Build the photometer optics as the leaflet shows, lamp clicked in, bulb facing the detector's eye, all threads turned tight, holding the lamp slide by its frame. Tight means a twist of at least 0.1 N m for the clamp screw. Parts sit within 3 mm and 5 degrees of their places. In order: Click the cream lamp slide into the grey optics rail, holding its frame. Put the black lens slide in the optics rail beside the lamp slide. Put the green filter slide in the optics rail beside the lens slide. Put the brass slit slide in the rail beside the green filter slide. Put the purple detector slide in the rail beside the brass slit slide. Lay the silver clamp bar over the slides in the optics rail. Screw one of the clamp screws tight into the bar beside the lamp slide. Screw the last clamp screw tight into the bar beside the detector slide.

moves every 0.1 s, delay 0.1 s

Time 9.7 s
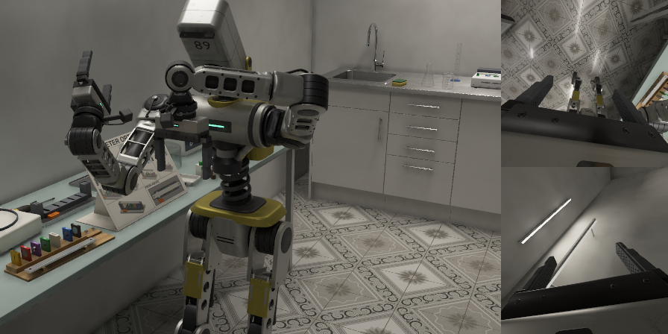C519 R412560607495443582514581557110e418635620 L469611557500600500411500546110e539569570

R452508525480476516500e494495500
R452507526480479519500e488496502
R454508527479481521500e487497503
R455509527478483523500e487497503
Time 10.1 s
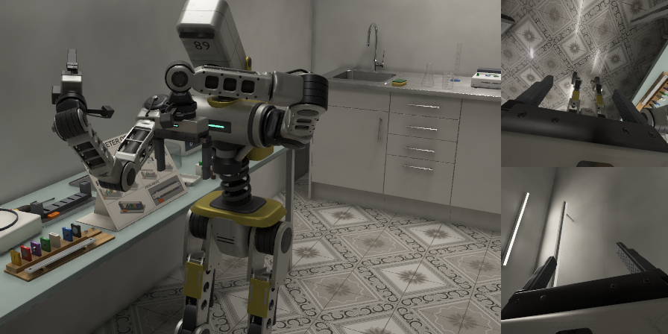C519 R392564618477465591476592530110e416633619 L469611557500600500411500546110e539569570

R457510527477485524500e486498504
R458511527476486524500e486498504
R460512527474488525500e485497505
R462513527472491526500e486496505
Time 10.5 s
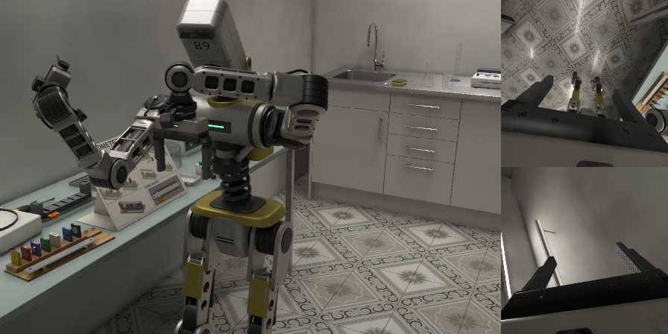C519 R374568630466486593442581491110e411632621 L469611557500600500411500546110e539569570

R463514527470493525500e488495504
R464515527468494524500e489492502
R465517527463495522500e491488500
R466521525455496517500e498478494
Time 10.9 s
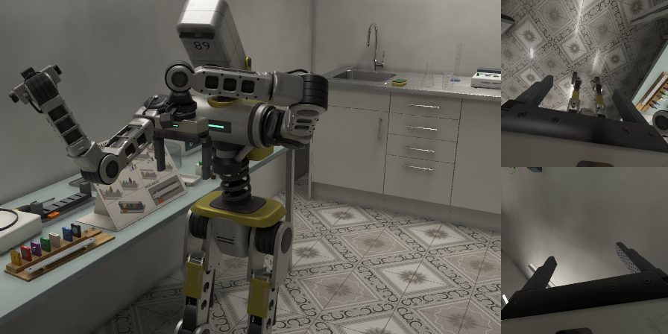C519 R358575642457514589421543455110e405629623 L469611557500600500411500546110e539569570

R472525515451495505500e506466488
R484524499455490492500e516458484
R496520485463484484500e526455483
R504515478470481483500e529454486 Le500500500
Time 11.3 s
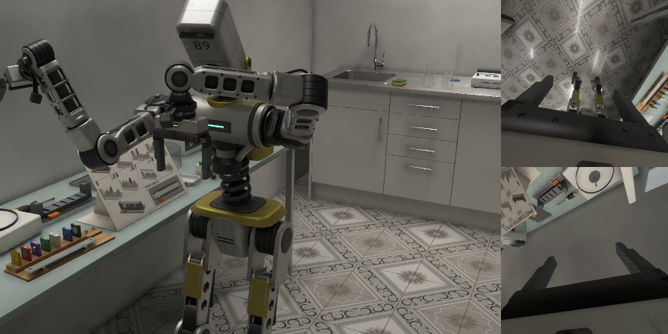C519 R348585646450564558426503433110e407617619 L469611557500600500411500546110e539569570

R507512479475484485500e527458491
R506511485477491489500e521462496
R503513494478500492500e517468499
R499517503480510493500e512474501
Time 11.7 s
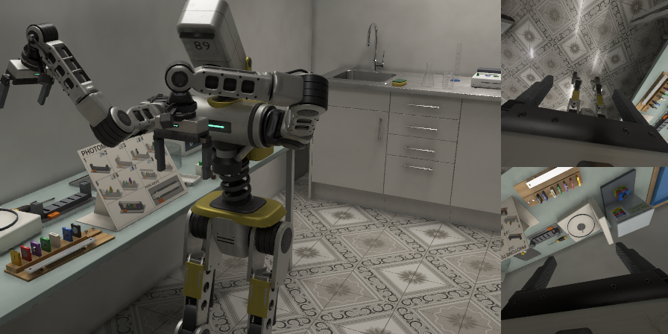C519 R350590638457588520439487422110e417599614 L469611557500600500411500546110e539569570

R495521511481518494500e505478503
R493525516483524494500e501481504
R493528519485528494500e498485504
R495530521488529493500e497487504
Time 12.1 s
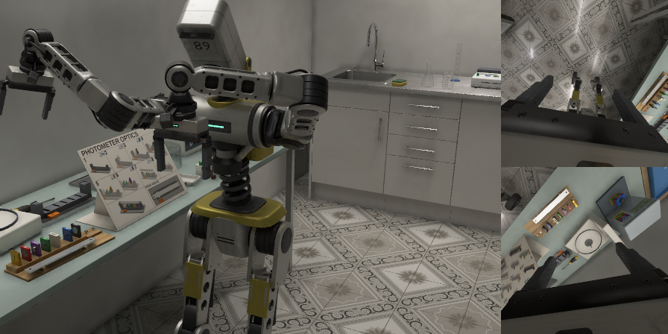C519 R348600643468595505418475448110e420589615 L469611557500600500411500546110e539569570

R498530521490529493500e496489504
R500529519492528494500e497489504
R501528516493526494500e497490504
R503527514494524494500e496492504
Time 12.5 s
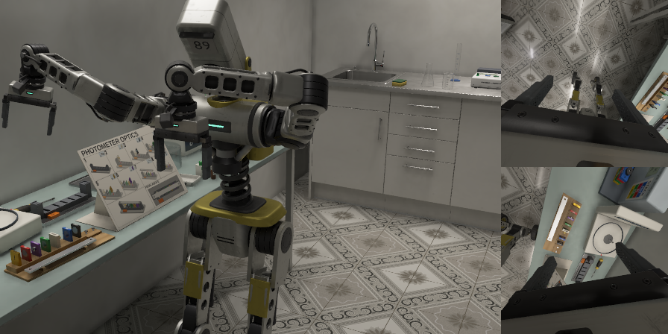C519 R347613652479598502403479490110e419584617 L469611557500600500411500546110e539569570

R505526513496522494500e497492504
R506524510497520494500e496491505
R507522508497519494500e497492504
R507520507498517495500e497493504
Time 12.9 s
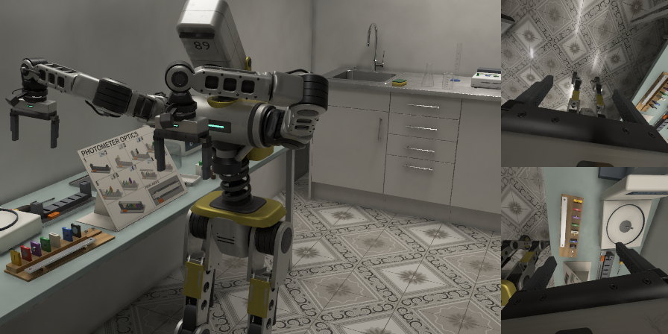C519 R350623656488599501403488522110e418580619 L469611557500600500411500546110e539569570

R507519507498515495500e498494503
R507516505499513495500e498495503
R507514504499511496500e499496502
R506512503499509497500e499496502
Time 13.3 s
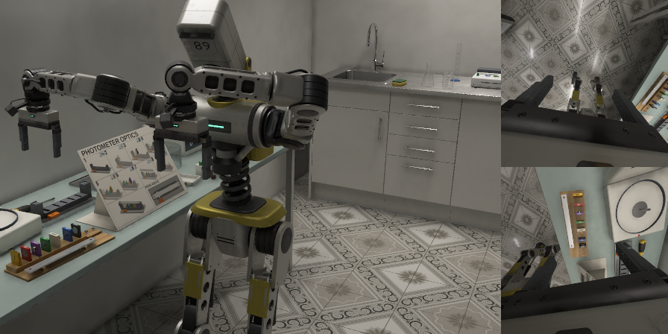C519 R353631659496600500410496543110e416577620 L469611557500600500411500546110e539569570

R506510502500508497500e499496502
R505508502500506497500e500497501
R503506501500505499500e500498501
R502504501500503499500
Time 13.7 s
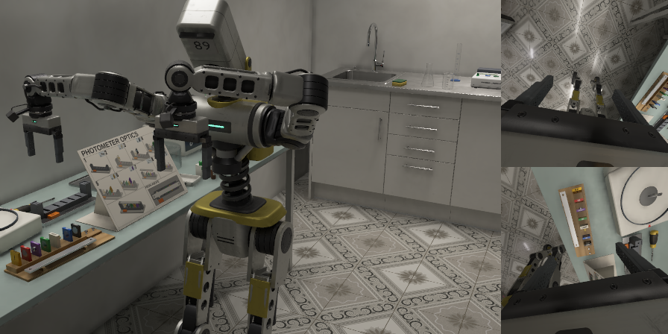C519 R355635660499600500415499552110e416576621 L469611557500600500411500546110e539569570

hold
hold
R500509500500500500460
R500519500500500500460
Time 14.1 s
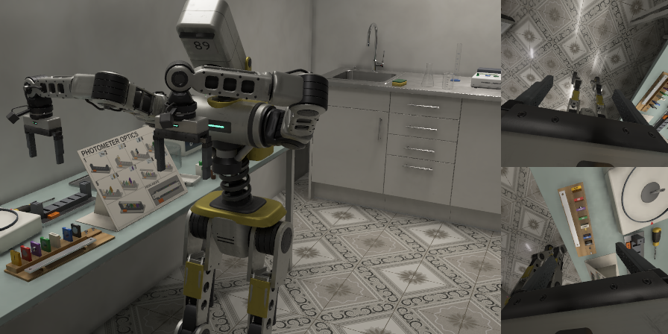C519 R355636660500600500416500554110e416576621 L469611557500600500411500546110e539569570

R499528500500500500460
R499534500500500500480
R500542500
R500547500e492519496
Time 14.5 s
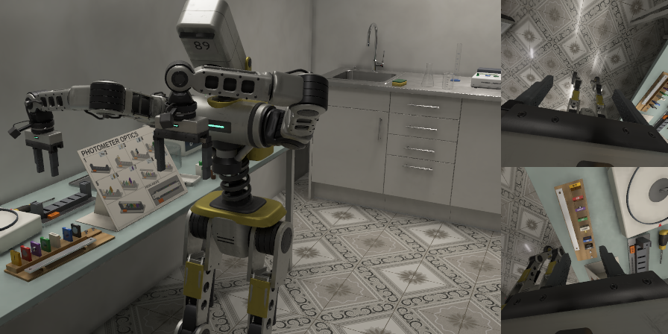C519 R355649660500600500416500554054e414581620 L469611557500600500411500546110e539569570

R499551500
R499553500
R500551500
R500546499
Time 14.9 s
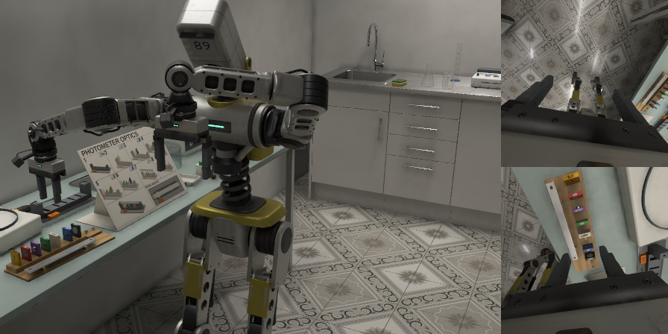C519 R355671660500600500416500554054e409591618 L469611557500600500411500546110e539569570

R499539499
R499534500
R500528500
R500522500
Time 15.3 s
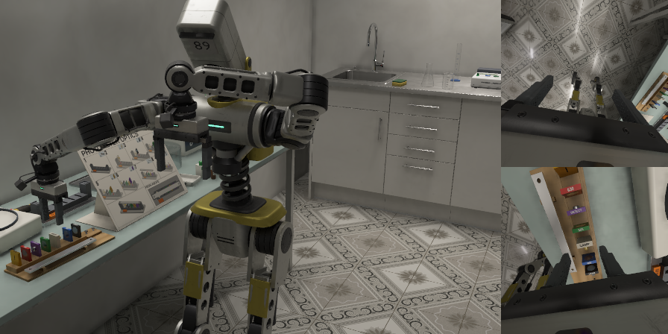C519 R355687660500600500416500554054e406601618 L469611557500600500411500546110e539569570

R500513500
hold
hold
hold
hold
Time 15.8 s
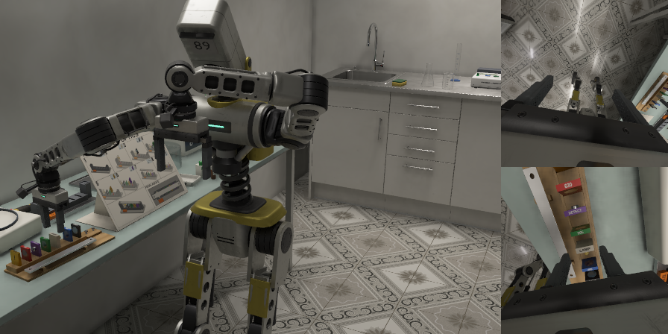C519 R355692660500600500416500554054e405605619 L469611557500600500411500546110e539569570

R499507500
R498515499
R499520500
R500519500
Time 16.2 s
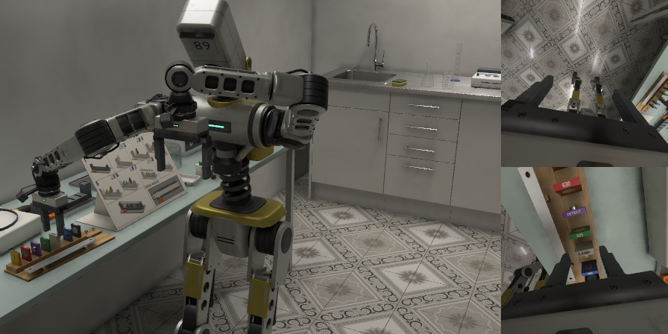C519 R354696660500600500416500554054e404607619 L469611557500600500411500546110e539569570

R500516500
R500512499
R500507500
hold
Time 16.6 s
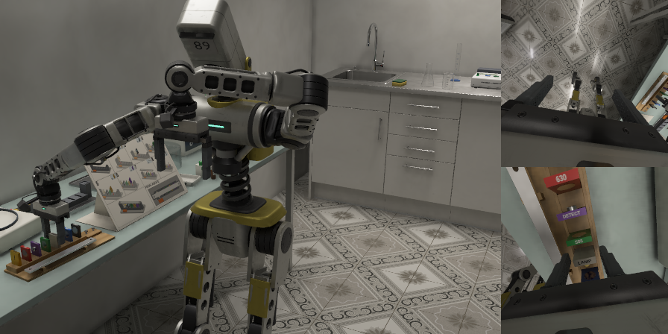C519 R354702660500600500416500554054e403612620 L469611557500600500411500546110e539569570

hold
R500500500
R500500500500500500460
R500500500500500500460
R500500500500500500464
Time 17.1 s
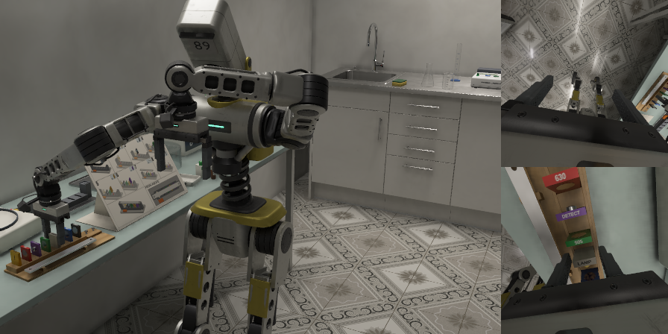C519 R354703660500600500416500554036e403612620 L469611557500600500411500546110e539569570

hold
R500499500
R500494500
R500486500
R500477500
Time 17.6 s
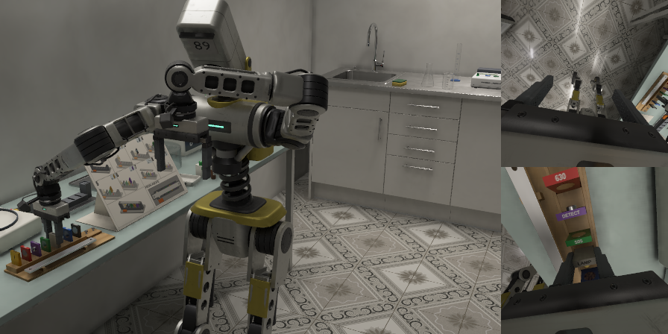C519 R354702660500600500416500554035e403612620 L469611557500600500411500546110e539569570

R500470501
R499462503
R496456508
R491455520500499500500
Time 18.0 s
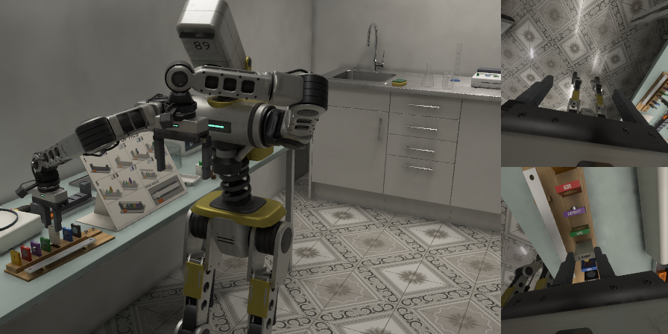C519 R354689660500600500416500554027e405604619 L469611557500600500411500546110e539569570

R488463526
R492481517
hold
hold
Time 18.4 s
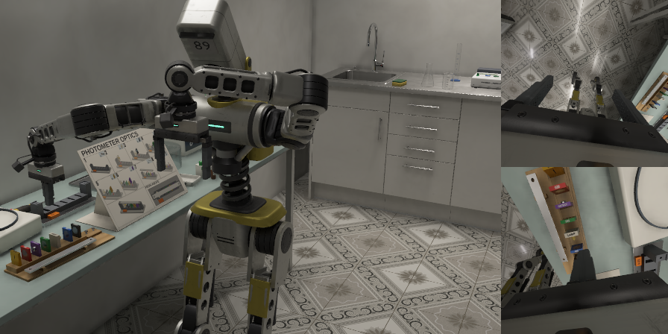C519 R351675668500600500415500553000e401596622 L469611558500600500411500546110e539569570

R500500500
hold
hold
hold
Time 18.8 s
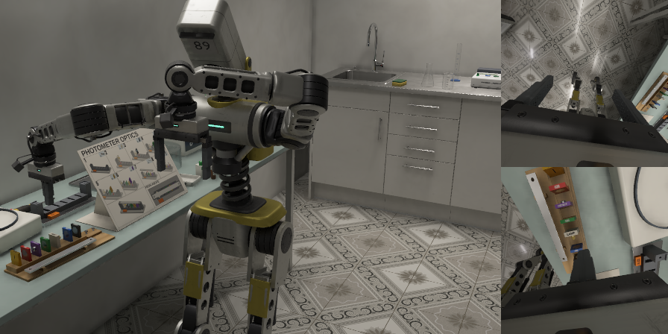C519 R351675668500600500415500553000e401596621 L469611557500600500411500546110e539569570

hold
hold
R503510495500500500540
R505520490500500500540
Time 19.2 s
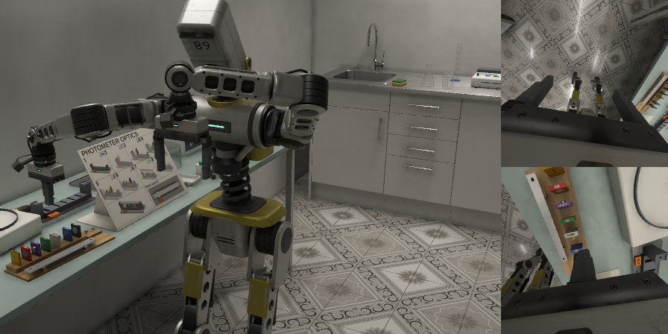C519 R351675668500600500415500553000e401596621 L469611557500600500411500546110e539569570

R506528486500500500535
R507531484
R507529485500501500500
R506523488
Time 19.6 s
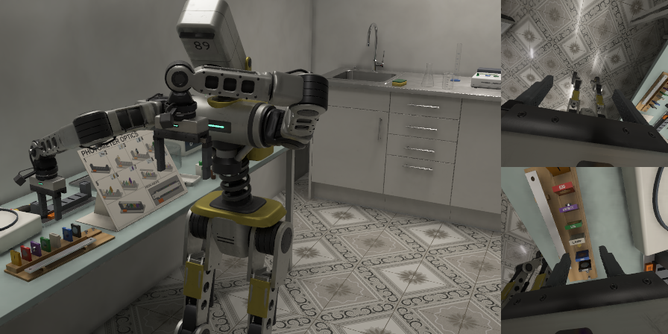C519 R353685663500600500415500553054e403602619 L469611557500600500411500546110e539569570

R504514493
hold
R500500500
hold
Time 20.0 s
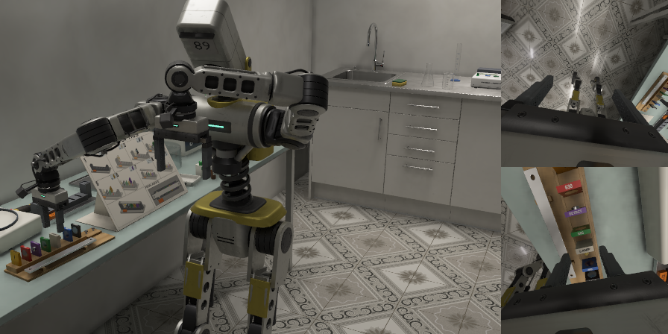C519 R355692659500600500416500554054e405606618 L469611557500600500411500546110e539569570

hold
hold
hold
hold
R500508500
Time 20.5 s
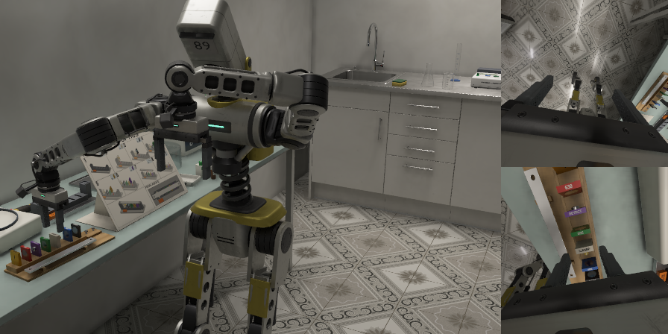C519 R355692660500600500416500554054e405606618 L469611557500600500411500546110e539569570

R500516500
R500520500
R500519500
R500517501
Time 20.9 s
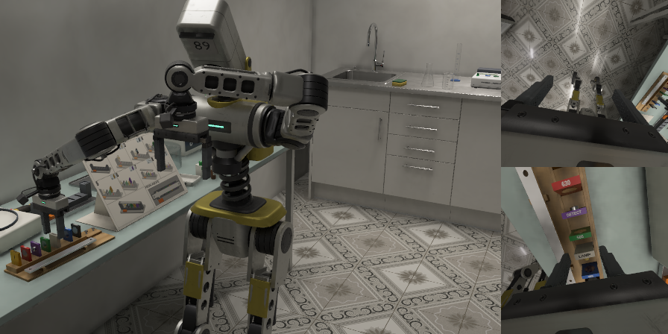C519 R355698659500600500416500554054e404609619 L469611557500600500411500546110e539569570

R500513500
R500508500
hold
R500500500
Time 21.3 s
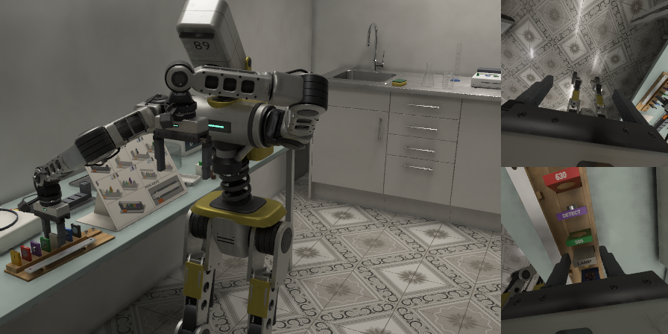C519 R355703660500600500416500554054e403613620 L469611557500600500411500546110e539569570

hold
R500500500500500500460
R500500500500500500460
R500500500500500500465
hold
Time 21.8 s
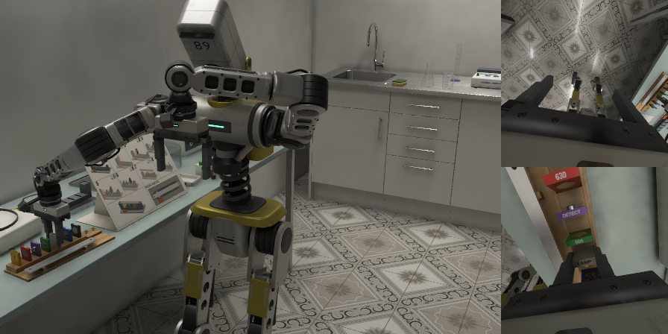C519 R355703660500600500416500554035e403613620 L469611557500600500411500546110e539569570

R500499500
R500493500
R500486500
R500478500
R500470500
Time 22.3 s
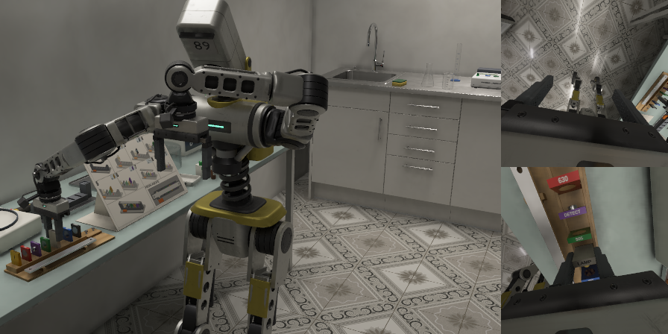C519 R355699660500600500416500554035e404611619 L469611557500600500411500546110e539569570

R498461503500499500500
R496456508
R491455520
R485458533500499499500
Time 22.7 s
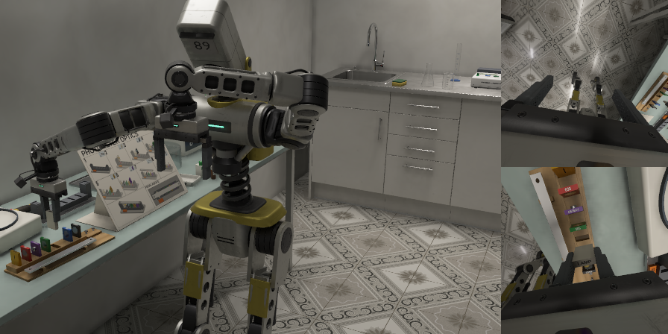C519 R353682662500600500415500553035e405602618 L469611557500600500411500546110e539569570

R479468544
R476478550500498500500
R475487554
R475493555
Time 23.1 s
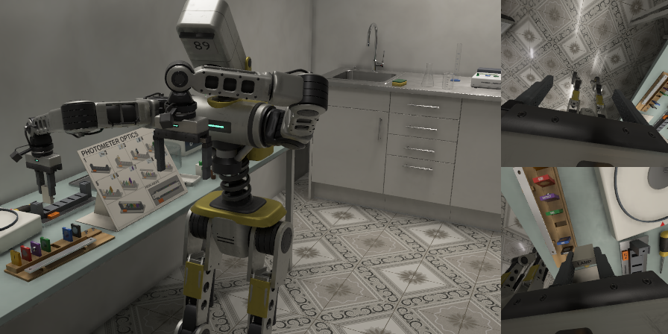C519 R345669681500600500414501551035e392595627 L469611557500600500411500546110e539569570

R474499555500499500500
R474505555500498500500
R475511554501498501500
R477517552
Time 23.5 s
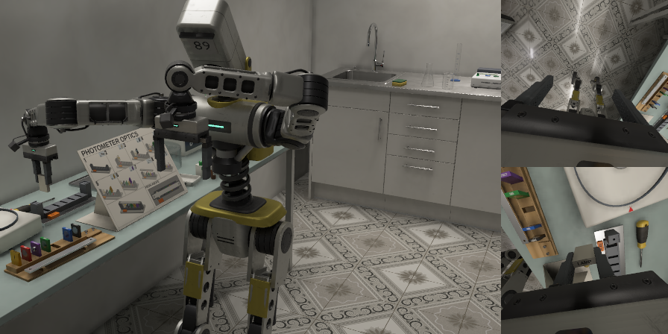C519 R334670705501600499413501549035e375597645 L469611557500600500411500546110e539569570

R480525544500499501500
R483532535
R488536523500499501500
R492535514
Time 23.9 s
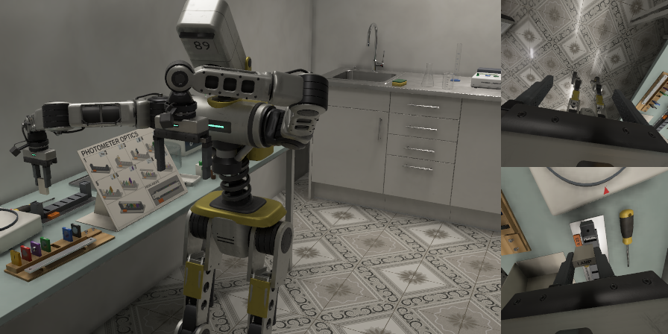C519 R327681723501600499412501548035e366604664 L469611558500600500411500546110e539569570

R496531506
R499525502501500500500
R500514500
R500505499
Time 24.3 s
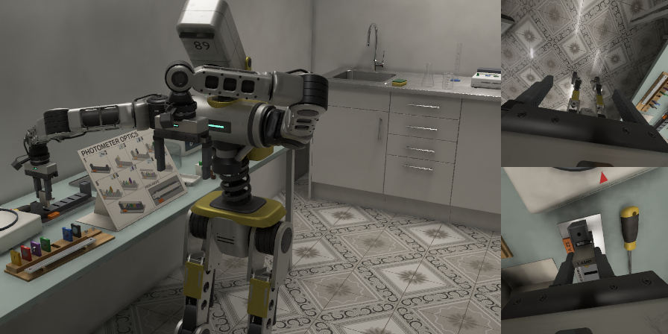C519 R325693725500600500412500547035e364611671 L469611557500600500411500546110e539569570

hold
hold
hold
R501501500
R501504499
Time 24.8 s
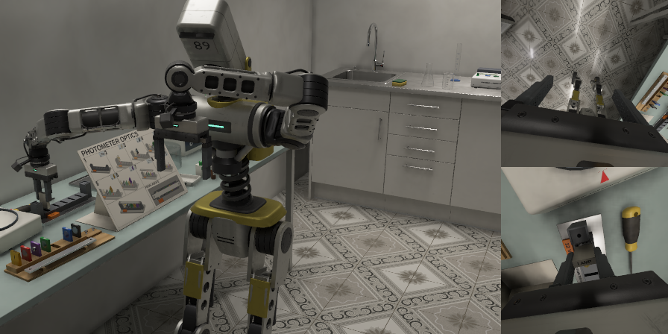C519 R325694725500600500412500547035e364611671 L469611557500600500411500546110e539569570

R501505499
R500506499
R500506500
R500506500
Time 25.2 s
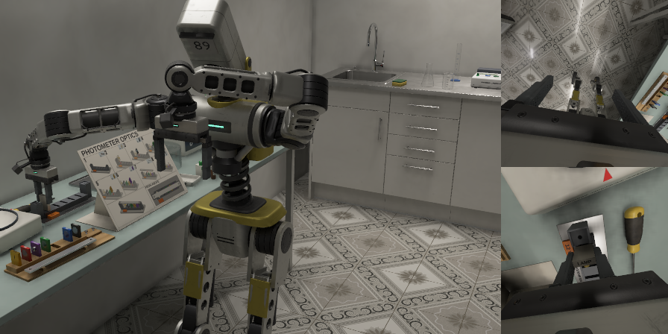C519 R325696725500600500412500547035e364612671 L469611557500600500411500546110e539569570

R500506500
R500505500
R500505500
R500505500
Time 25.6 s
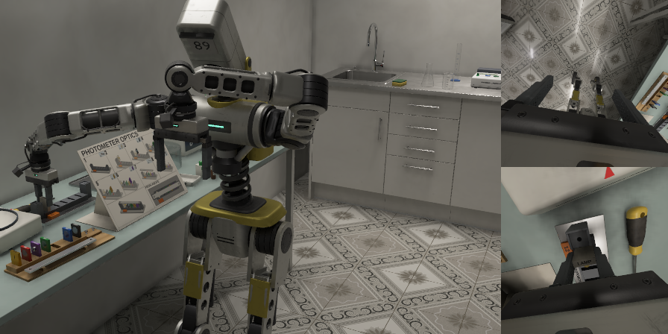C519 R325698725500600500412500547035e364613672 L469611557500600500411500546110e539569570

R500504500
R500504500
R500504500
R500504500
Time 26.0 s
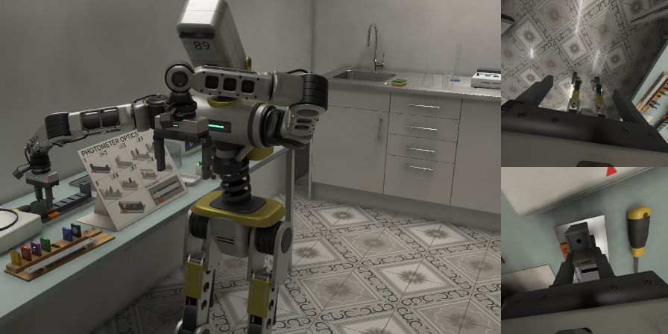C519 R325700725500600500412500547035e364614672 L469611557500600500411500546110e539569570

R500504500
hold
R500501500
hold
hold
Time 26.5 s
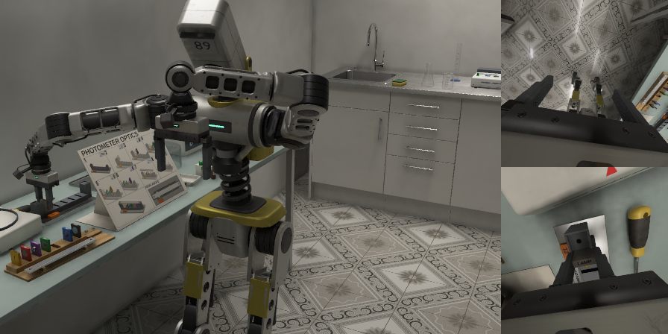C519 R325700725500600500412500547035e364615673 L469611557500600500411500546110e539569570

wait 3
R500504500
R500507500
R500511500
R500514499
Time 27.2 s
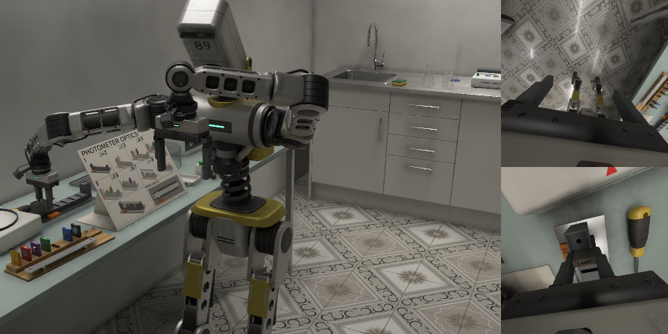C519 R325701725500600500412500547035e364615673 L470611557500600500411500546110e539569570

R500516499
R500518499
hold
hold
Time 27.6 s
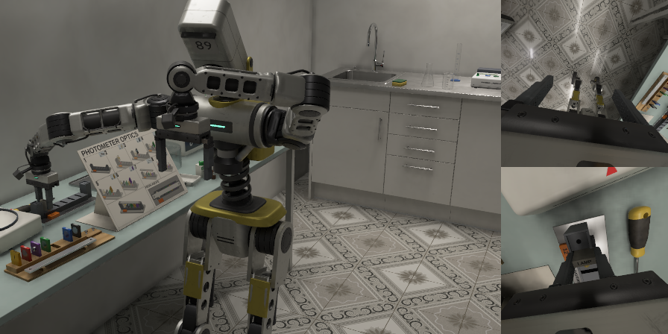C519 R325701725500600500412500547035e364615673 L470611557499600500411499546110e539569570

hold
R500512499
R500508500
R500504500
R501501500
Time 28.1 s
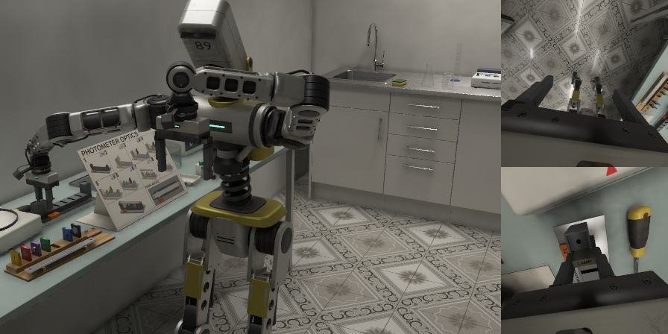C519 R325701725500600500412500547035e364615673 L470612557500600500411500546110e539569570

R501500500
R500498500
hold
hold
R500499500500500500500
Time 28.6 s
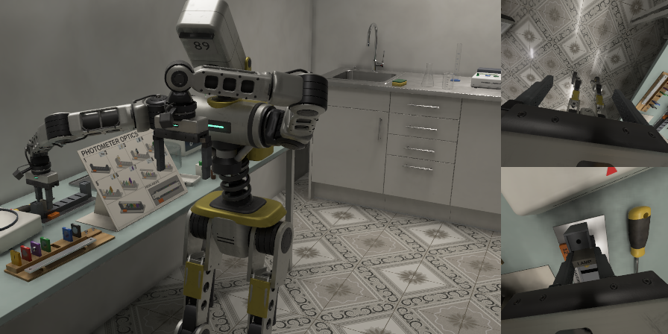C519 R325701725500600500412500547035e364615672 L469611557500600500411500546110e539569570

hold
hold
hold
R500500500
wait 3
R500500500500500500519
hold
hold
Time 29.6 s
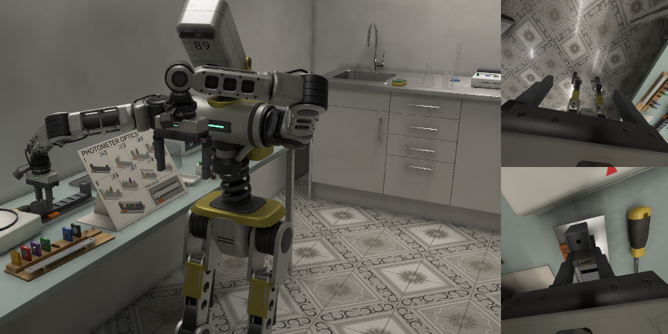C519 R325701725500600500412500547035e364615673 L469611557500600500411500546110e539569570

hold
hold
R500493500
R500482500
R501471499
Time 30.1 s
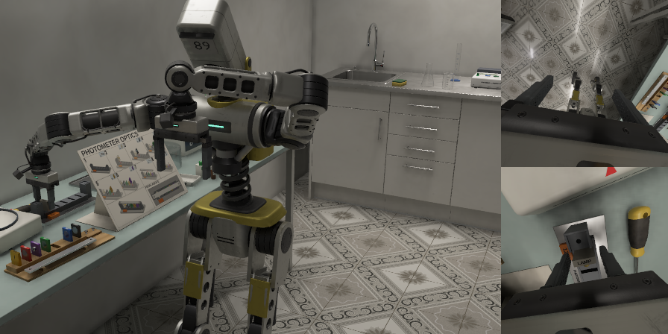C519 R325700725500600500412500547054e364614672 L469611557500600500411500546110e539569570

R501463499500501500500
R502455497
R505447494
R511444488
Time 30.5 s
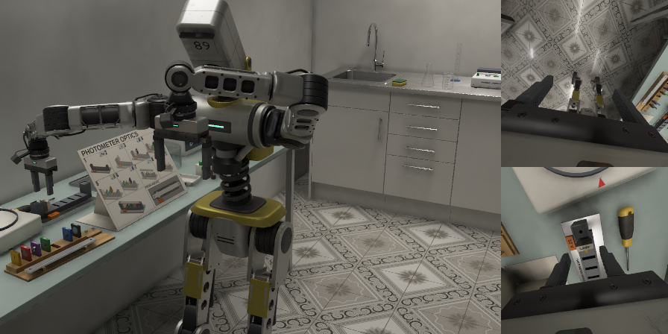C519 R326684724500600500412499548054e365606668 L469611557500600500411500546110e539569570

R517446481500501499500
R524453472500502499500
R531463464
R537476458500501500500
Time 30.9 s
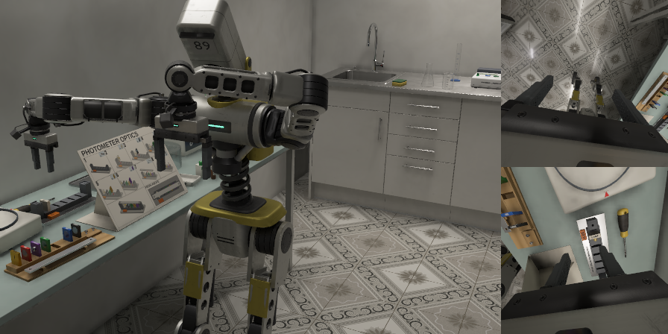C519 R332662717500600500413500550054e370595656 L469611557500600500411500546110e539569570

R541488454
R542500453500501499500
R541510454499502499500
R538523457
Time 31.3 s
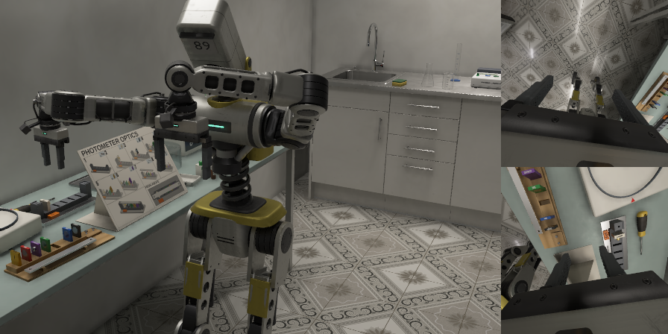C519 R348655698499600500414499551054e384591635 L469611557500600500411500546110e539569570

R534536462500501499500
R527544470
R519548479500501499500
R512547488
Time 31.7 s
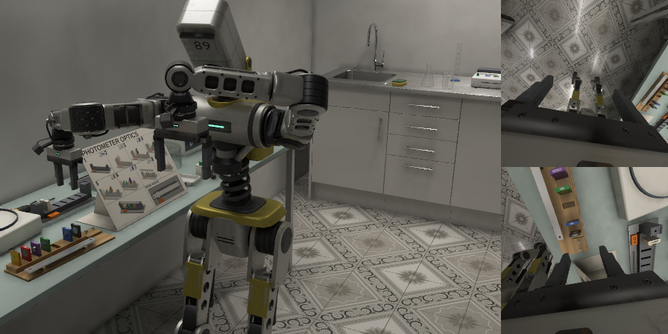C519 R362669681499600500415499552054e400597622 L469611557500600500411500546110e539569570

R507543493
R503536496500501500500
R502530498
R501519499
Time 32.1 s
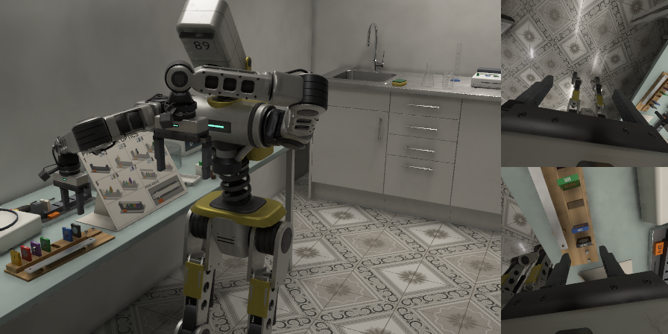C519 R366687678500600500415500553054e402607620 L469611557500600500411500546110e539569570

R500508500
hold
hold
R500501500
R500508500
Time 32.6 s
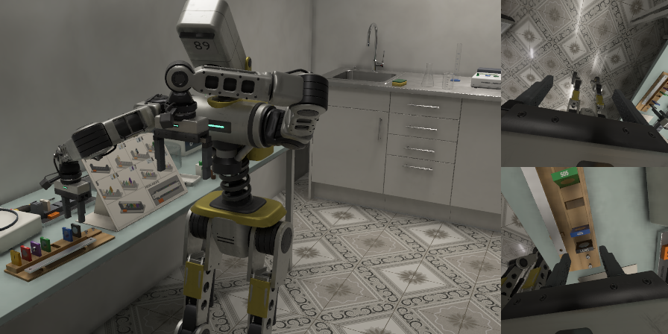C519 R366692677500600500416500554054e401610621 L469611557500600500411500546110e539569570

R500515500
R500519500
R500519500
R500516500
